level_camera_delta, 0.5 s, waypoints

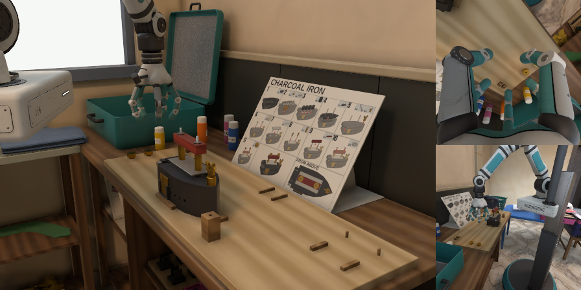R -184 255 1159, 0 100 -1, -31 1 95, 81, tips 0 -55 147, 44 -15 147, 26 36 147, -26 36 147, -43 -14 147. Base. Camera 428, 0 29 96, 100 1 0

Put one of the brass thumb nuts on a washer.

R457568593501455500467t500521500i484506500m491487500r509487500l515504500 B500500500
